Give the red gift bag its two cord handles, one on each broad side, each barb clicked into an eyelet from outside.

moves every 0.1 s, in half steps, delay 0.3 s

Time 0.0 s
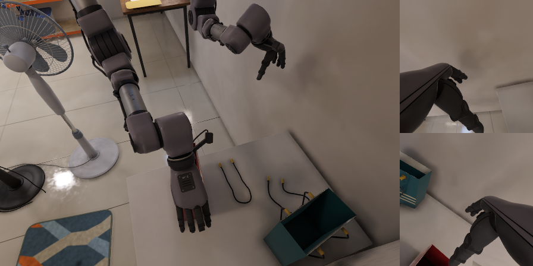C552 R497641305500600500531500405096t515488623i526605624m505606625r484606622l460602603e438579392 L564618419505600494421500438096t515512623i526395624m505394625r484394622l460398603e502593473

hold
Rm500498500
Rm500481499r501490501l500498501
Rm500456485r504458494l505476507
Rm500446462r505437467l511447495
Ri500499500m500461457r503451447l512441467
Rm500484471r501480455l507464454
Rl501492467
Ri500501500m500499494r500501493l499502486
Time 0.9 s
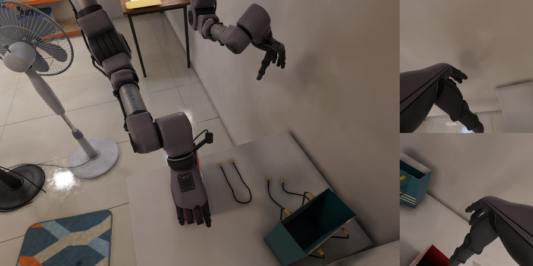C552 R497641305500600500531500405075t515488623i526605624m505552598r489548601l470558605e438579392 L564618419505600494421500438096t515512623i526395624m505394625r484394622l460398603e502593473

Rm500500495l500501494
Rr500500499
Lr501511501l500502501
Lr504542494l505524507
Lr505562467l511553495
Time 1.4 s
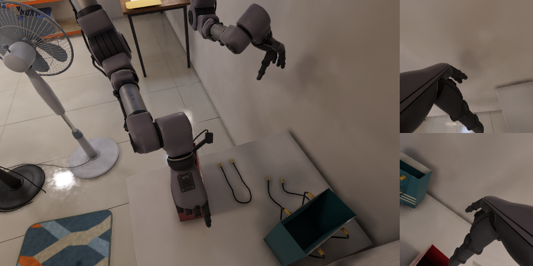C552 R497641305500600500531500405072t515488623i526605624m505543575r489540566l473538560e438579392 L564618419505600494421500438096t515512623i526395624m505394625r484394622l460398603e502593473

Lr503548448l512559467
Lr501520459l507536454
Lr500503481l501508467
Lr500501493l499498486
Lr500500495l500499494
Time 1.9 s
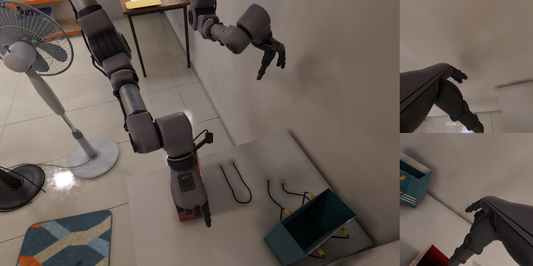C552 R497641305500600500531500405072t515488623i526605625m505544574r489540566l473538560e438579392 L564618419505600494421500438096t515512623i526395624m505394625r489460579l473461585e502593473

R492506488494504503500t500503501i500496501 L494508497500502506500t500496501i500503501m500504500
R480518470484510504500t500507501i499493501 L486522491501508513500t500493501i499507501m500507500
R470526454476512503500t500510501i499491501 L476534487501512521500t500491501i499510501m500510500
R465526445470514503500t500510500i499491500 L468540483501514527500t500490500i499510500m500510500
R466522444467512503500t500510498i499490497 L465544481500516530500t500490500i499509500m500511500
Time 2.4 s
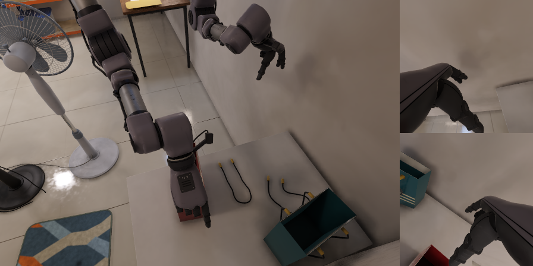C552 R495643302498600495527495404066t515491624i525600626m505544574r489540566l473538560e438579391 L562620418500600494420497440095t515508624i526399626m505398625r489460566l473462560e502593473

R473518451466508502500t500510493i499490493 L462544480502518531500t500490500i499509500m500511500
R483512461468506498500t500510489i499490489 L458544482500518533500t500490500i499510500m500511500
R491504470472504496500t500510486i499491487 L457544483499518534500t500489500i499510500m500510500
R492494474475504496500t500510491i499491491 L457542483498518532500t500489500i499510500m500510500
R491488476477504499500t500510496i499491496 L457538483499518531500t500490500i499510500m500510500
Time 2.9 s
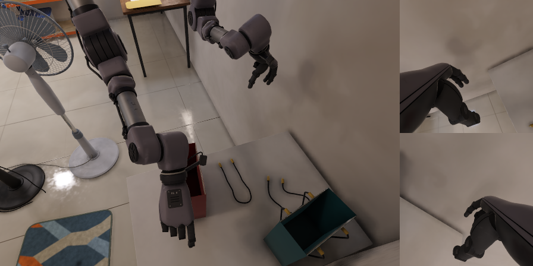C552 R487648288495595470519471406041t515507620i524584621m505544574r489540566l473538560e437576386 L552631413475597497416477451065t515494624i524413626m505414625r489460566l473462560e502593472

R482484475479504501500t500510499i499490499 L454536483499520531500t500490500i499510500m500511500
R478478471477502502500t500505500i499495500 L452534484498520532500t500491500m500511500
R475474471477502502500i499495500 L451532486498518532500t500491500i499507500m500505500
R476468468476500503500 L452532487498520532500t500497500i499505500m500504500
R477466470477496505500t500501500 L452530487498520532500t500497500
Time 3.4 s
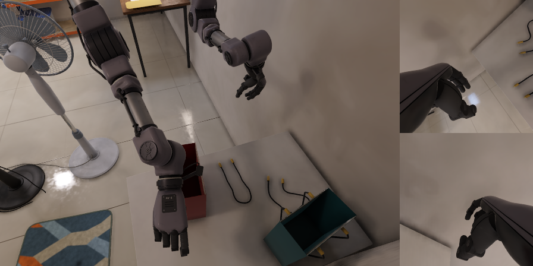C552 R483645280496586450515451414018t515523609i523568610m505544574r489540566l473538560e440574384 L539641409447585504419451467033t515478624i523430626m505431625r489460566l473462560e503594470

R480464470477494505500t500503499i500499500 L451528489496518534500t500496499i500504499m500504499r500500499
R481462471479492506500t500503499 L449526490496518534500t501488497i499507498m500506498r500500497l500500498
R487458471479490506500t500501499i500498499 L454524491496520534500t500499500i500500499m500499500r500499500l500499500
R491456473480486505500t501506498i500493497m500500498r500500498l500500498 L454522491495520535500i500497501r500500501l500500501
R498456474483484505500t500501500i500501500m500500501r500500501l500501500 L455518493495518535500i500496501l500500501
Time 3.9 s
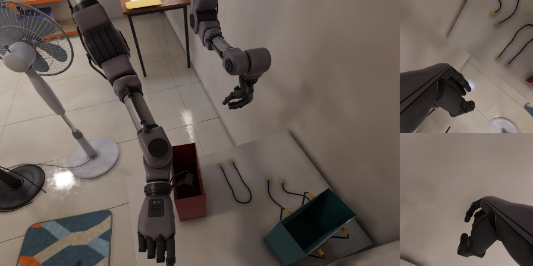C552 R477636271495574432520434427013t515526608i523565610m505544574r489540566l473538560e440572383 L524649406425565514434427481017t515470624i522437625m505438625r489460566l473462559e504594467

R504460477486482505500i500503501m500500501r500500501l500500501 L453518494495516535500
R509462480489478505500m500500501l500500501 L455516496493516534500
R517474486500476506500 L456514497493516534500t500501500
R527490494514474503500 L456514497492516535500
R531512504527474502500 L459512497492514535500
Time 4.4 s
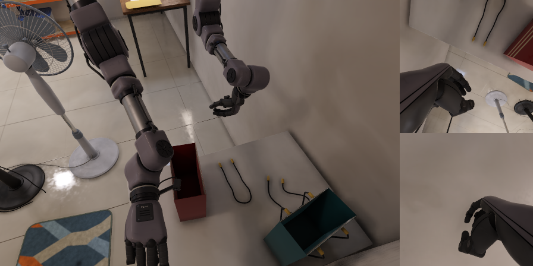C552 R477624264503562422534426442010t516528608i522564609m505544574r489540566l473538560e440571380 L511654405411538526459409495019t515470624i522436625m505436625r489460566l473462560e507594462

R528536518538478503500 L460510499492514535500
R525546529545482504500 L462508503492512538500
R522544535548484504500 L462506503492512538500
R520526533544484506500 L463506505490510536500
R520498528538482511500 L463504505488508536500
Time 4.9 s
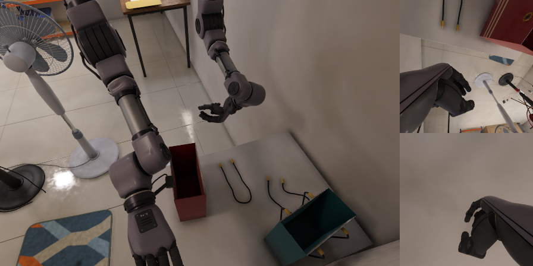C552 R484628266517578440549441436011t516528608i523565609m505544574r489540566l473538560e440569377 L499656405408509538492400505019t515470624i522436625m505436625r489460566l473462560e510594456

R521466516528478515500 L464502506488508536500
R520442506519474518500 L464500506489506535500
R514426500514472520500 L462498509489506535500
R511418500508470523500 L461496512488504536500
R506416503502470523500 L463492510488502534500
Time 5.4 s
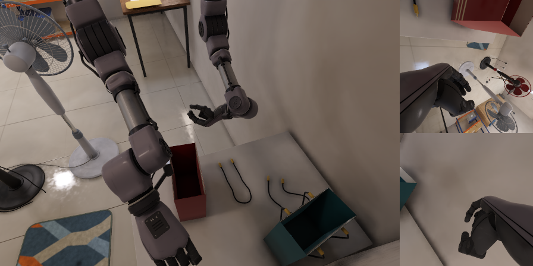C552 R490627274514595474568471432011t516528608i523565609m505544574r489540566l473538560e442565375 L488656407414478547532406515019t515470624i522436625m505436625r489460566l473462560e513593449

R501414507501470524500 L463492513488502531500
R497426514499472523500 L464490514489502527500
R498432518497472520500 L466490513491502525500
R498450524494474517500 L470490515492502521500
R499466525491476514500 L474490511494500517500
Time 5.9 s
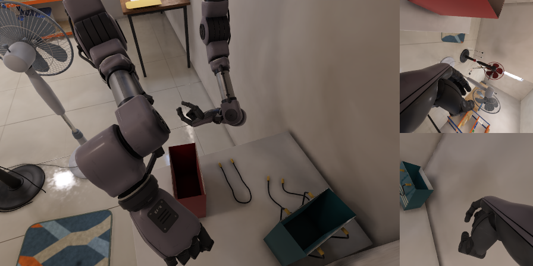C552 R491607275501598479586489451011t516528608i523565609m505544574r489540566l473538560e445560372 L479653410425460553557421522019t515470624i522436625m505436625r489460566l473462560e513591440

R501486521493484510500 L483494508497500511500
R503494509
L500498500
hold
L500500500500500500500
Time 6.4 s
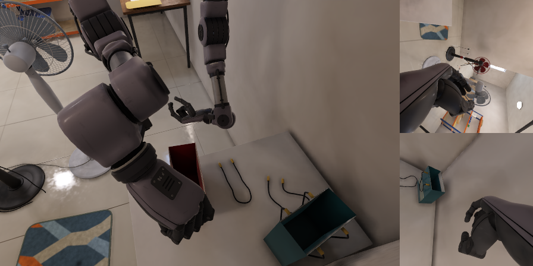C552 R491597281493596472595498469011t516528608i523565609m505544574r489540566l473538560e447562375 L472650413433451555570433526019t515470624i522436625m505436625r489460566l473462560e512590436

hold
hold
hold
B498503504
B492512515
